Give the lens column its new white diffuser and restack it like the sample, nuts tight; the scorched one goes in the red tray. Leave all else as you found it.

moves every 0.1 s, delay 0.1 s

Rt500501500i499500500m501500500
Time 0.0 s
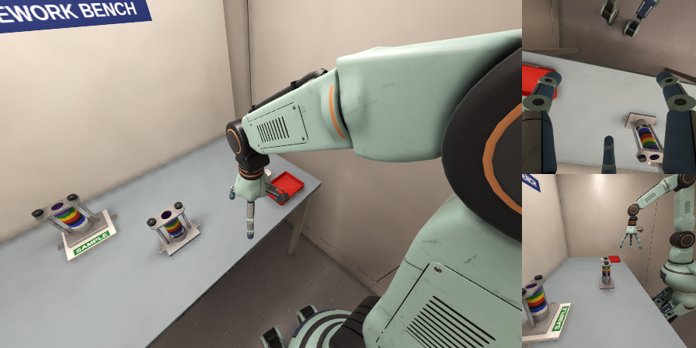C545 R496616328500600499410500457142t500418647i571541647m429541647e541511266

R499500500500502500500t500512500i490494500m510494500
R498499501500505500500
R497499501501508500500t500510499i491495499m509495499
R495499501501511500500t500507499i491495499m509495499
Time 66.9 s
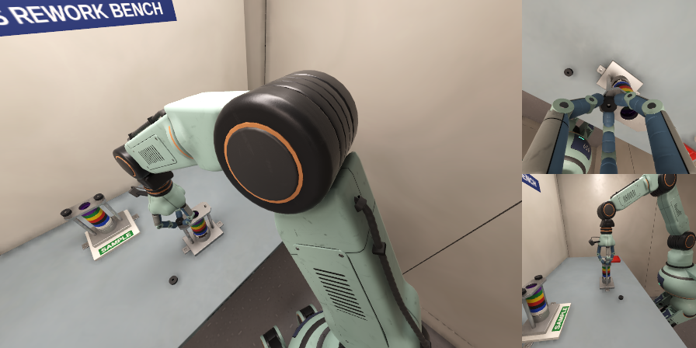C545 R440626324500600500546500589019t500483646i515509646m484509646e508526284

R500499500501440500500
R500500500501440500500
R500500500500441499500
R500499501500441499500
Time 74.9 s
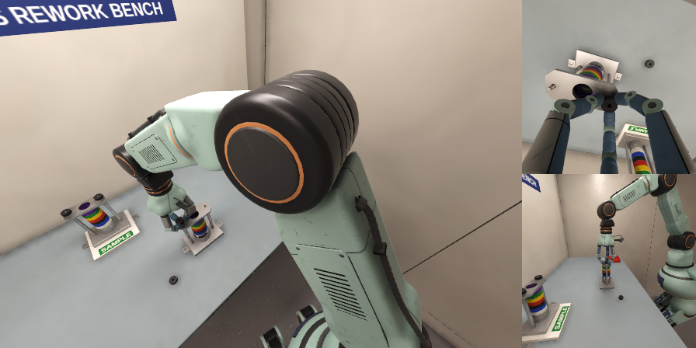C545 R440626325500600500427500432019t500483647i516508646m485509646e508525284

R500500500500441500500
R500500500501440500500
R500500500501441500500
R500500500501441499500
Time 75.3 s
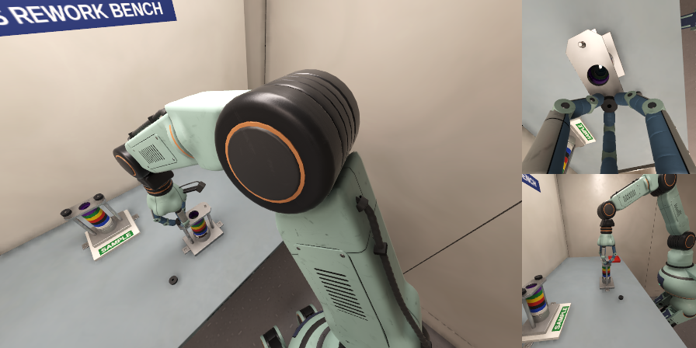C545 R440626324500600500507500400019t500483647i516508646m485509646e508525284

R500498500500440499500
R500497500500444500500
R500498500500465500500t500514493i484492492m514489491
R500499500500488500500
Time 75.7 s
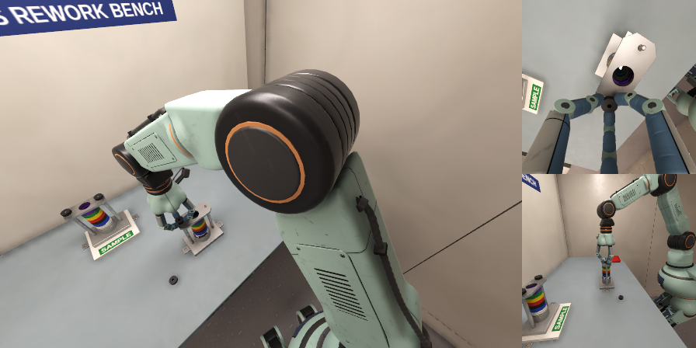C545 R440625324500600500572500431019t500483647i516508646m485509646e508525284

R500500500500498500500
hold
hold
R500495499
R499490497500501500500
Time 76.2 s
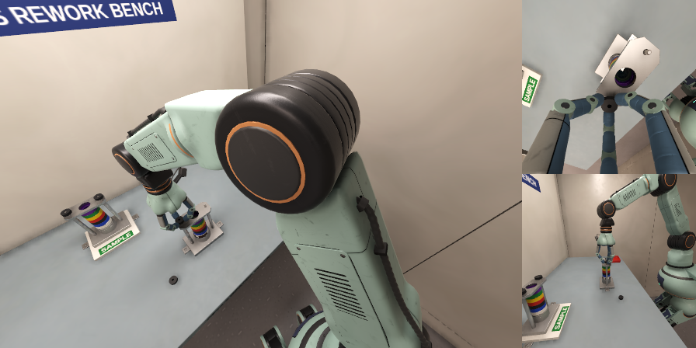C545 R440625324500600500574500433019t500483646i516509646m485509646e508525284

R495488489500506500500
R490491479500512500500
R485500469500518500500
R481510460500522500500
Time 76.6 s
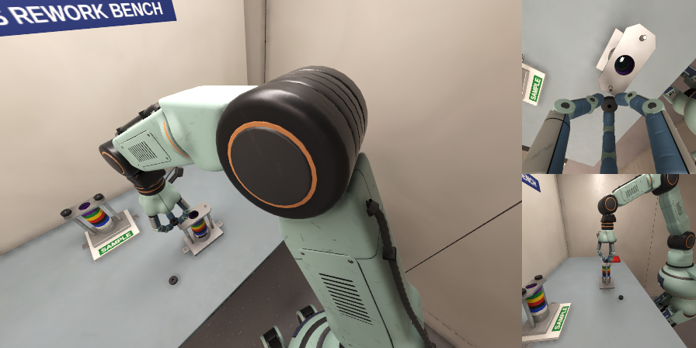C545 R437621318500600500565500424019t500483646i516509646m485509646e508524281

R480519458500523500500
R481524460499523500500
R482530462499522501500
R483534464499520501500
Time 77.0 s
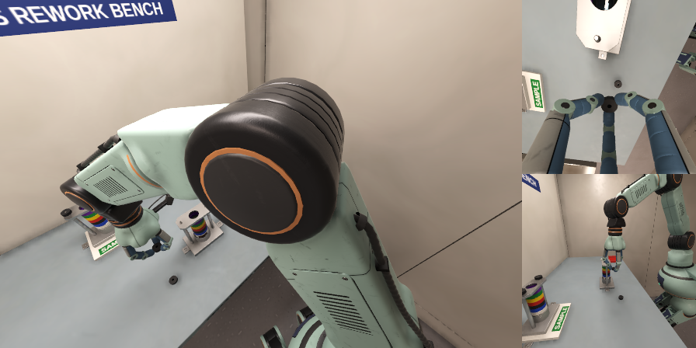C545 R430628302501600500539500408019t500483646i516509646m485509646e503525277

R485538468499518500500
R486541473500516500500
R489544478500513501500
R492544483500510501500
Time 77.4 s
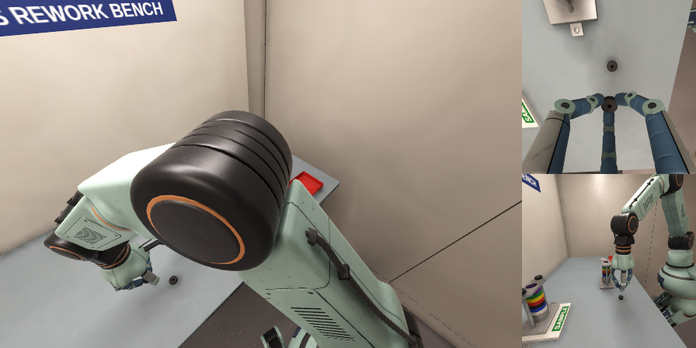C545 R423644288501600500512500401019t500483646i516509646m485509646e492532274

R495539489499506501500
R498530494499503500500
R500521498500501500500
R500512500
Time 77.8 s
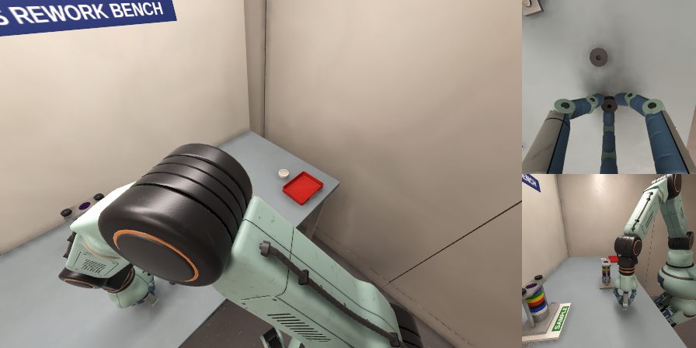C545 R420661283500600500501500400019t500483646i516509646m485509646e484539274

R500505500
R500502500
hold
hold
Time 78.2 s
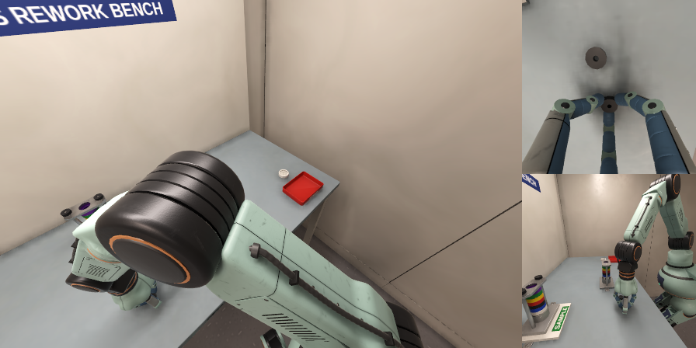C545 R420664283500600500502500400019t500484646i516509646m485509646e482541274

Rt500510495i489493494m512492494
Rt500503498i496497498m504497498
Rt500499500i501501500m499500500
R500499500t500497500i502502500m497502500
R500495500t500496500i504503500m496502500
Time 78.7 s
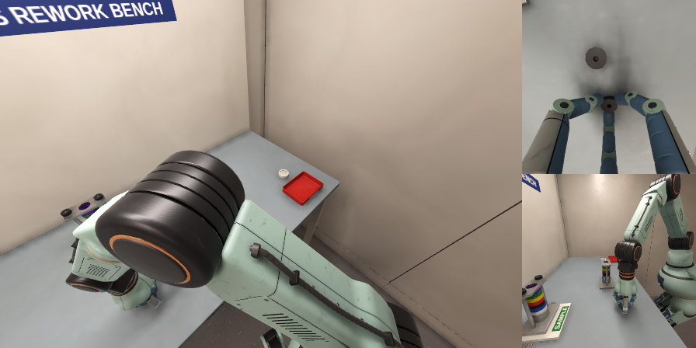C545 R420664283500600500502500400022t500481647i517510646m483509647e482541274

R500489501500501500500t500483500i515509500m485508500
R501479503500502500500t500481500i515509500m484509500
R503469505500503500500t500487500m488507500
R506460510500505500500t500495500i505503500
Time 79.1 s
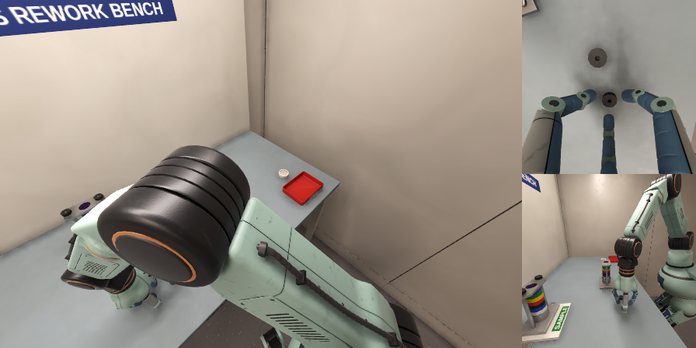C545 R421657284500600500500500400054t500464647i530518647m470517647e487536274

R508455516500508500500
R510455522500512500500
R512458526500515500500
R515461530500517499500
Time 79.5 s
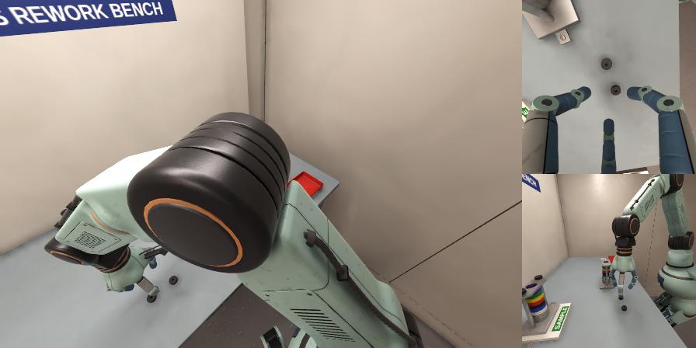C545 R424641290499600500488500401060t500462647i533519646m466519647e495530275

R516465533500518499500
R517469537500520500500
R519474539500521500500
R520480541500522499500
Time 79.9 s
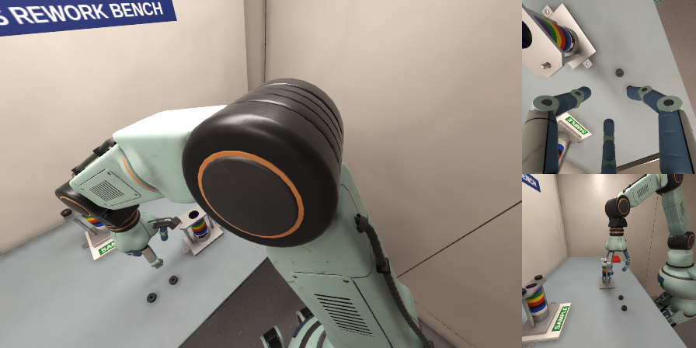C545 R431625304499600500461500408061t500462647i533519646m466519647e505524278

R520487542500523499500
R517500536500520500500
R513513527500515500500
R508522515500509500500
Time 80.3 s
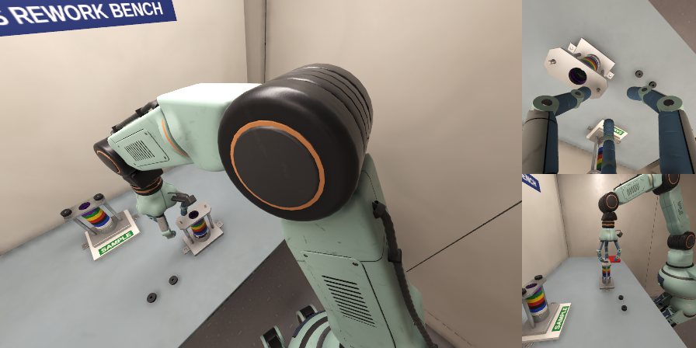C545 R439620321500600500434499425061t500462647i533519646m466519647e509524282

R503524506
R500519501
R500512500
hold
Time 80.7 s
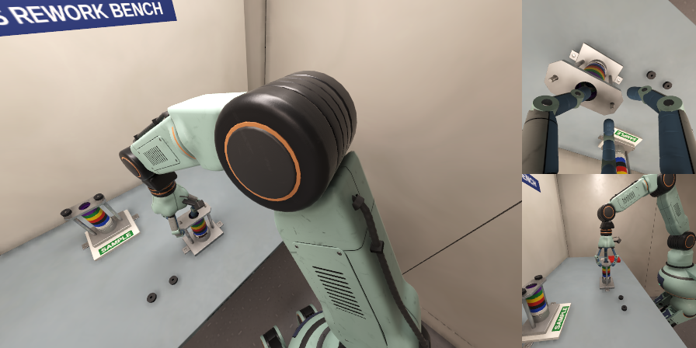C545 R441629325500600499428499431061t500462647i533519646m466519647e507526285

R500502500
hold
hold
Rt500506500i496497500m505498500
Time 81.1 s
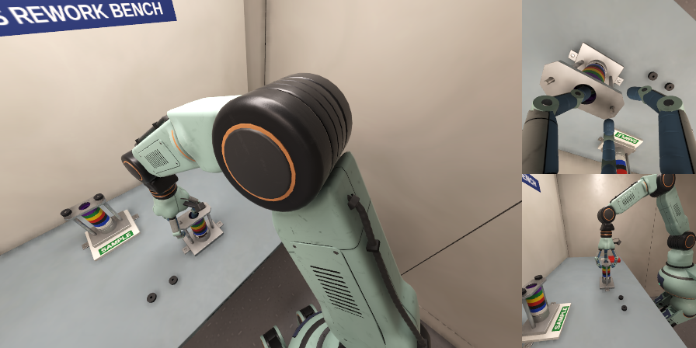C545 R441630325500600500428500430061t500462647i533519646m466519647e507526286

hold
Rt500506500i496497500m505497500
Rt500506500i496498500m504497500
Rt500506500i496498500m504497500
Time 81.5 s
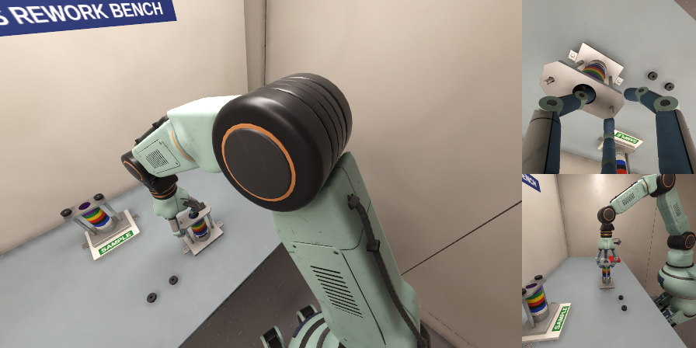C545 R441630325500600500428500430049t500468647i529516646m471517647e507526286

Rt500506500i496498500m505497500
Rt500501500i499499500m505498500
Rt500504498i496498498m504498498
Rt500510496i489493496m511494495
Rt500516494i482490493m516490492
R500499500t500516494i482490492m517489492
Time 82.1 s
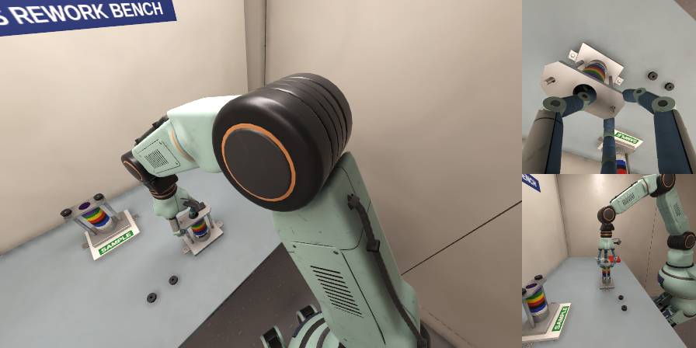C545 R441630325500600500428500430042t500472647i526515646m475515646e507526286

R500494500
R500487499i484489493
R500478499
R499472497
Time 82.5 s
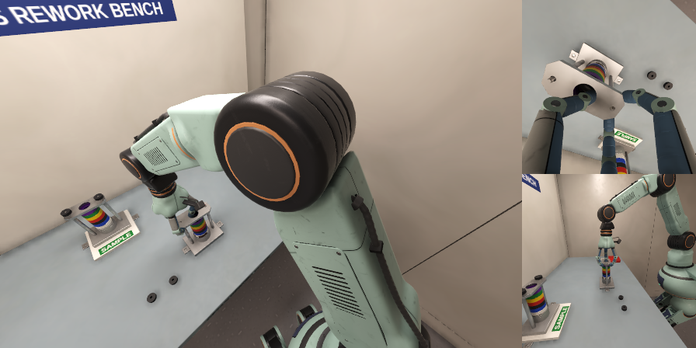C545 R441626325499600500428499430040t500472647i525515646m476514646e509525284

R494474487
R487481475
R481493463500501499500
R478504456
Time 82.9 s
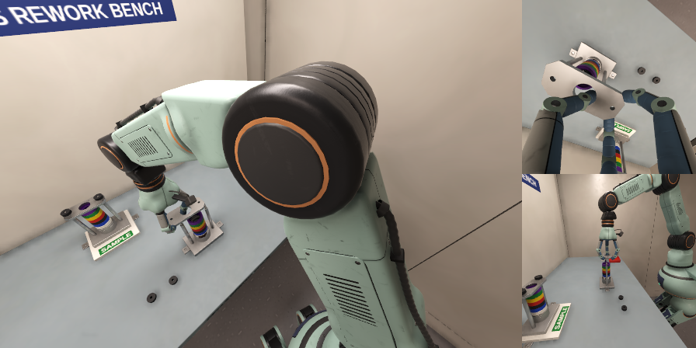C545 R438617320499600500428500430040t500472647i525515646m476514646e510523281

R478515454
R478523455
R480529460
R481535463500501501500
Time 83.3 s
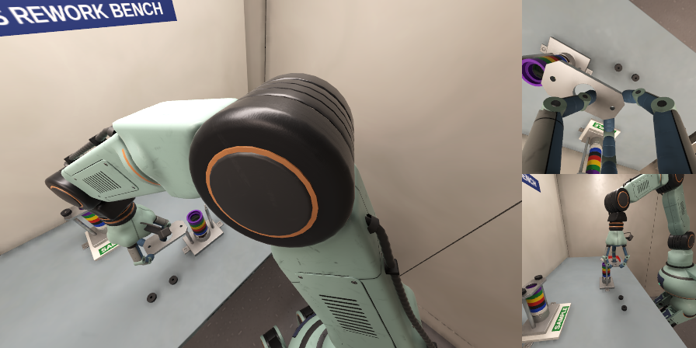C545 R427624298500600500428501431040t500472647i525515646m476514646e502525275

R484541469
R487546474
R491548481499500500500
R493548486
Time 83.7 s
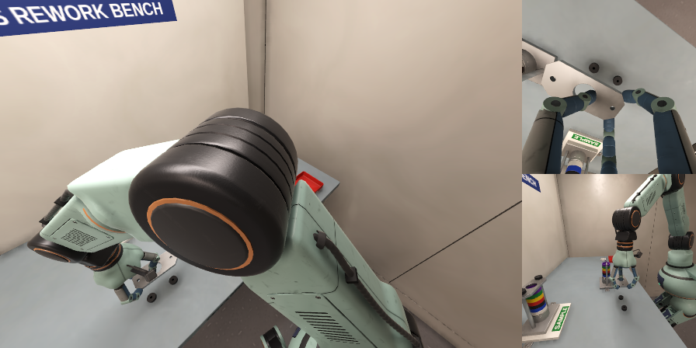C545 R422640286500600501427501432040t500472647i525515646m476514646e493530273

R496542492i485488493m515489493
R498534495
R499524498
R500515500
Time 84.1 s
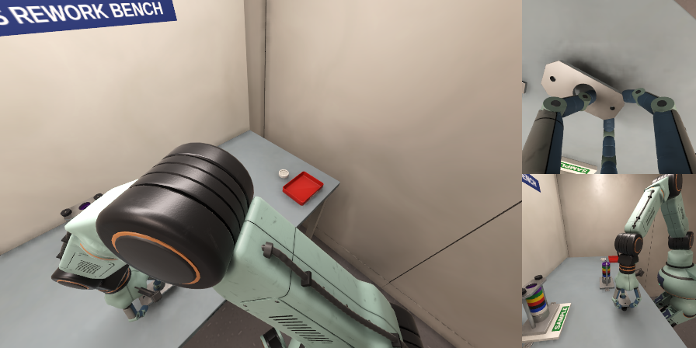C545 R420659282500600500427500432040t500472647i525514646m476514646e484539273

R500507500
R501502500
hold
hold
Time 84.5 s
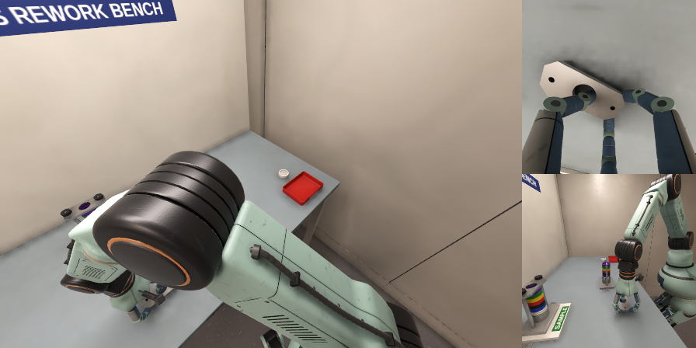C545 R419663282500600500427500432040t500472647i525514646m476514646e482541274

Rt500512495i489491495m512492495
Rt500504499i496497499m504497499
Rt500499500i501500500m499500500
R500499500t500497500i502502500m497501500
R500495500t500495500i504502500m496502500
R500489500t500488500i510506500m490506500
R501479501500501500500t500491499i507504500m493505500
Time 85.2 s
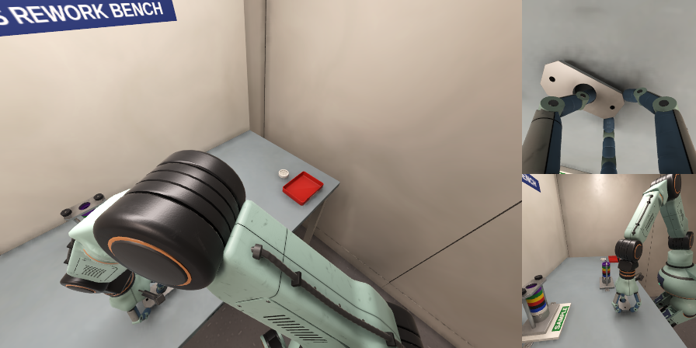C545 R420661282500600500427500432049t500467647i529517646m472516646e484539274

R502469504500503500500t500495499
R506461511500509500500t500499500
R510458518500516500500
R514458525500523500500
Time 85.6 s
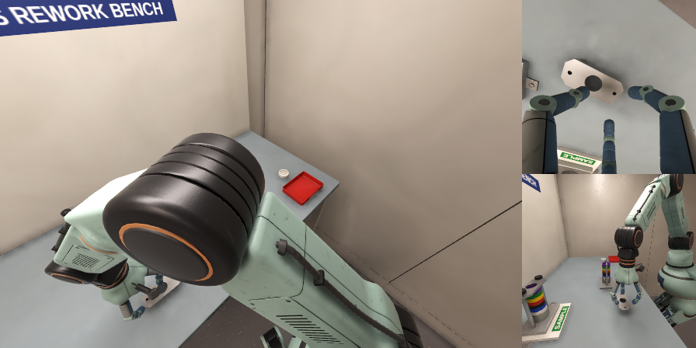C545 R421647285500600500421500439064t500460646i535520646m466520646e492532274

R517462530500527500500
R519466534500530500500
R520470536500531499500
R521473538499533499500
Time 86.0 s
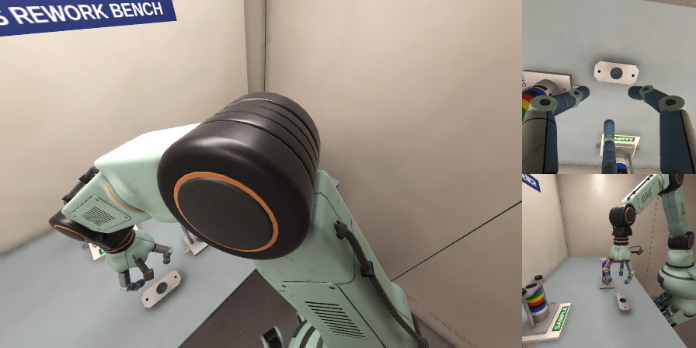C545 R428633297499600500404500471064t500460647i535520646m466520646e501526276

R521477537500533500500
R522480538500534500500
R522484538500534500500
R521489538500533500500
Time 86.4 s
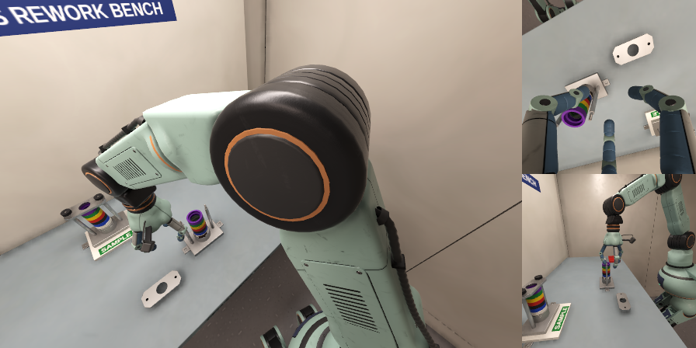C545 R438621315500600500404500528064t500460647i535520646m466520646e510522281

R520494537500532499500
R518504532500528499500
R514516524501521500500
R508529514501512500500
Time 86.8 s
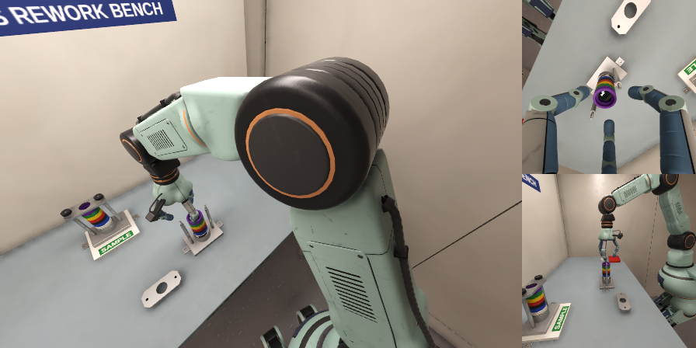C545 R447621330500600499426500567064t500460647i535520646m466520646e512523285

R502539505
R499545501
R500547499500500500500
R500539499
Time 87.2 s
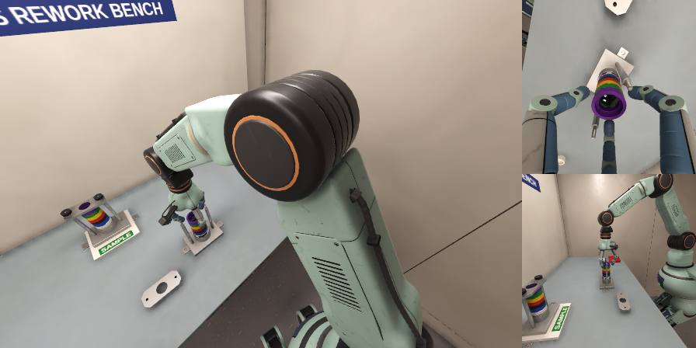C545 R448636332500600500430500572064t500460647i535520646m466520646e508527289

R500530500
R500520500
R500511500
R500504500
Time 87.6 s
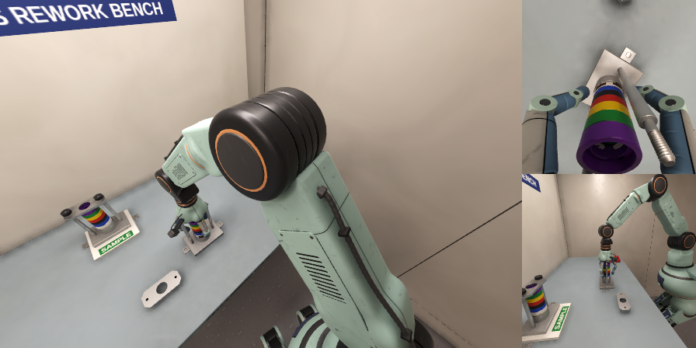C545 R448649332500600500431500572064t500460647i535520646m466520646e503532293

hold
hold
R500500500t500505500i496498500m504497500
hold
Rt500505500
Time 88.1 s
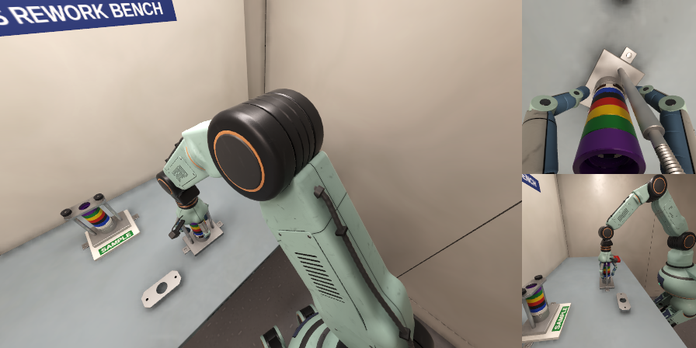C545 R448651332500600500431500572060t500462647i533519646m467519646e503533293

Rt500505500i496498500m504498500
Rt500505500i496498500m504498500
Rt500505500i496498500m504498500
Rt500500499i497498501m504498501
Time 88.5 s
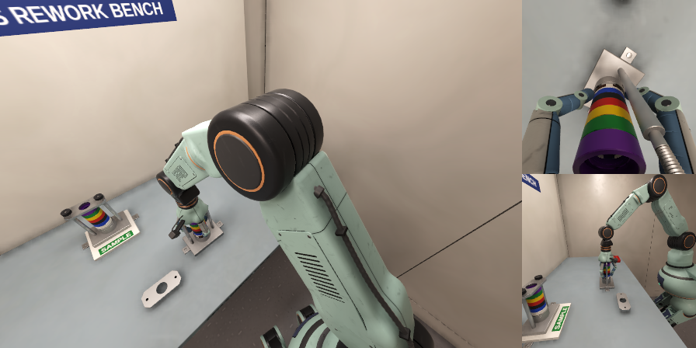C545 R448651332500600500431500572050t500467647i529517646m471517646e503533293

Ri500499500m504498500
Rt500504499i497498499m503498499
Rt500511498i489493496m511494496
Rt500517495i481489492m518490492
Rt500518494i480488491m520488490
Ri480488491
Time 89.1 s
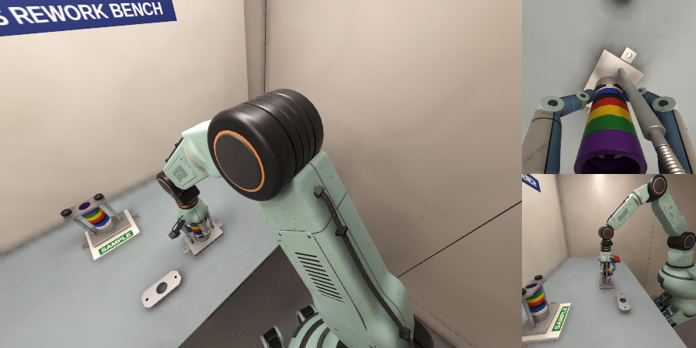C545 R448651332500600500431500572044t500470646i527516646m475515646e503533293

R500495500
R499489501m519489491
R494481506
R488475512
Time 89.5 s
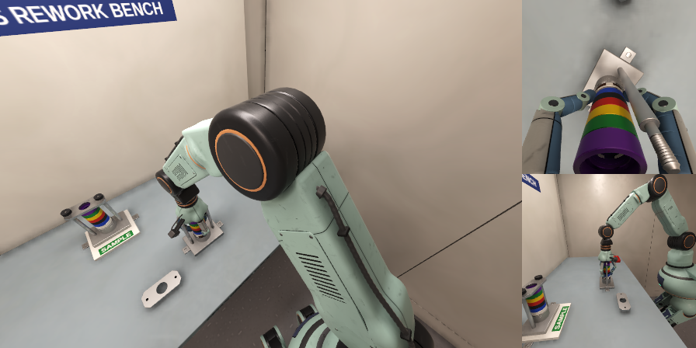C545 R448649332500600500431500572043t500470646i526516646m475515646e504532292

R479480522
R472492531
R470509533
R472522531
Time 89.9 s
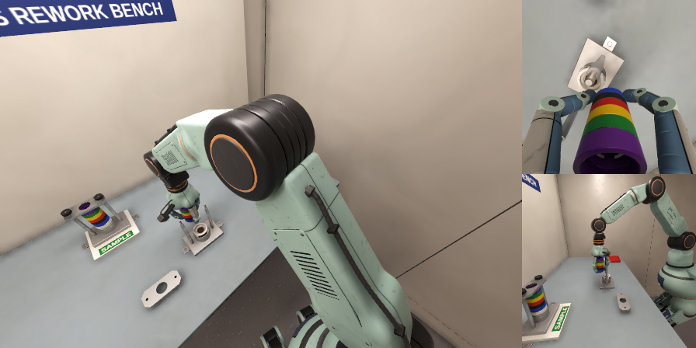C545 R439641341500600499431500572043t500470646i526516646m475515646e500536296

R476532526
R482537519
R489535511
R495529506
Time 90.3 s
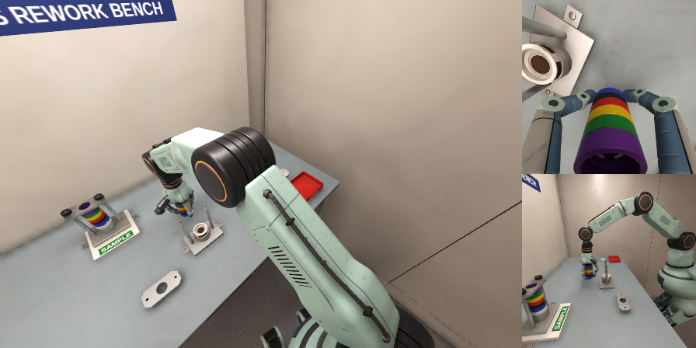C545 R429656353501600499431501572043t500471646i526516646m475515646e489556305

R498519502
R499511500
R500504500
hold
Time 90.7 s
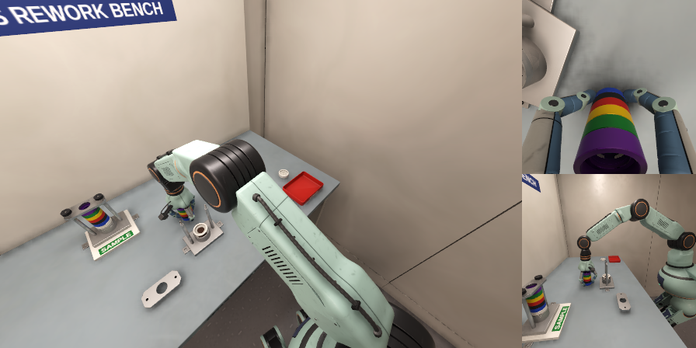C545 R428664354500600500431500572043t500471646i526516646m475515646e487559307

hold
R500501500t500513495i485491494m514492494
Rt500504499i495497499m505497499
Rt500499500i501500500m499500500
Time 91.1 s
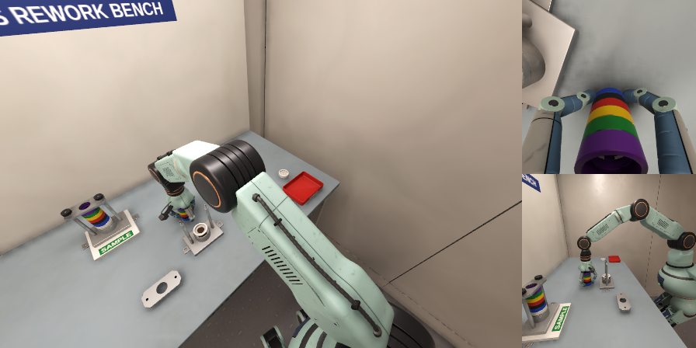C545 R427664354500600500431500572044t500470646i527516646m475515646e487559307

R500499500t500497500i503501500m498501500
R500495500t500495500i504502500m496502500
R500488500t500491500i507504500m492504500
R501476500t500493500i505502500
R501465499
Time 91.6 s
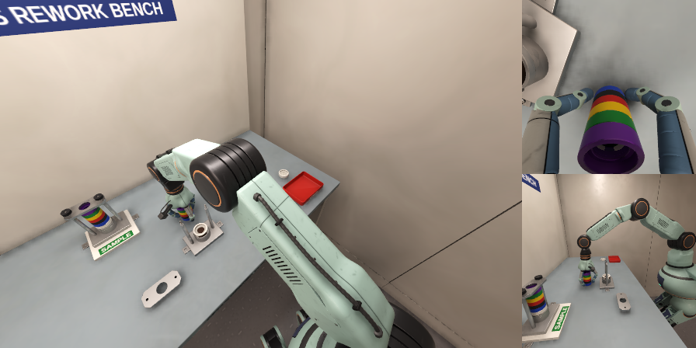C545 R428661354500600500431500572055t500464647i531519647m470518647e488558306

R500455499
R502453498
R509461491
R517474482
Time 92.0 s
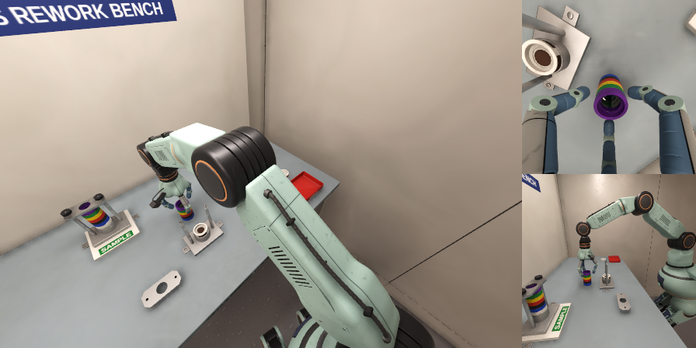C545 R428643354500600500431500572063t500460646i534520647m466520647e492549303

R525491472
R531507466
R532520465
R529528469
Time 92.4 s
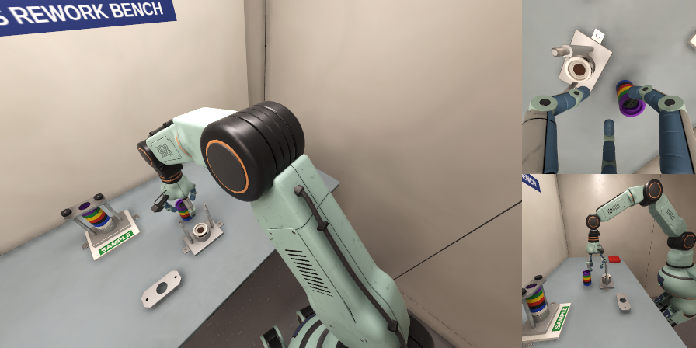C545 R438638343499600500431500572063t500460646i534520647m466520647e500536296

R521530478
R512528487
R505521494
R502513498
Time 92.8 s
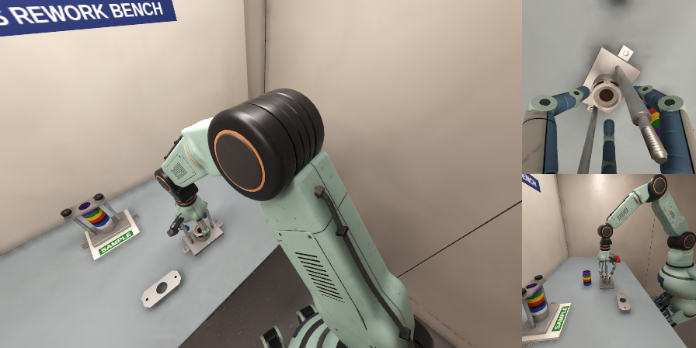C545 R448652332500600500431500572063t500460646i534520647m466520647e502533294

R500506500
R500502500
hold
hold
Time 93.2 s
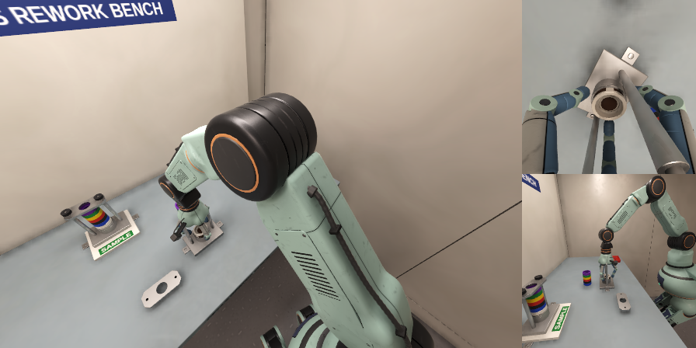C545 R448654332500600500431500572063t500460646i534520647m466520647e502534294

Rt500505500i496498500m504497500
hold
Rt500505500i496498500m504498500
Rt500505500i496498500m504498500
Rt500505500i496498500m504498500
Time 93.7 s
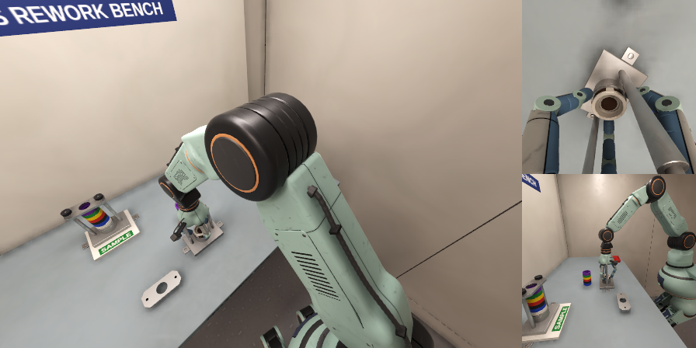C545 R448654332500600500431500572052t500466646i530517646m470517647e502534294

Rt500505500i496498500m504498500
Rt500499500i496498500m504498500
Ri501500500m504498500
Rt500505499i495497499m504497499
Rt500511497i490494496m509495496
Rt500514496i485492494m513493494
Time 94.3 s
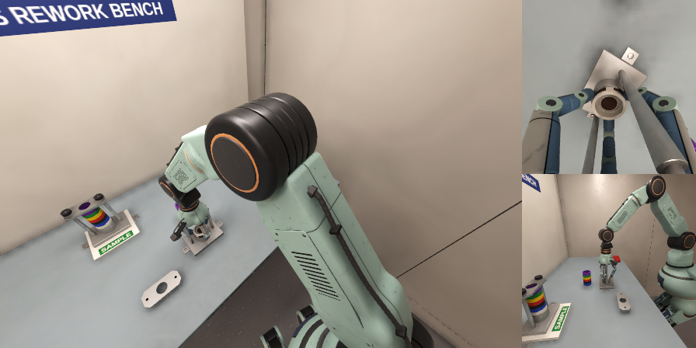C545 R448654332500600500431500572047t500468647i528516647m474515647e502534294

Rt500512496
R500497500
R500492500i487491495
R500482500
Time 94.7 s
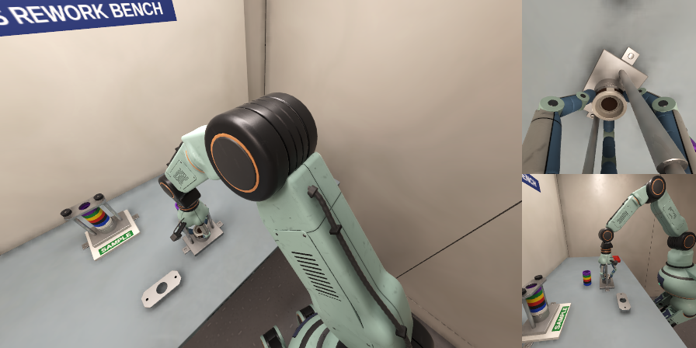C545 R448654332500600500431500572044t500470646i526516646m475514646e502534294

R500471500
R500460500
R500452500
R502449501
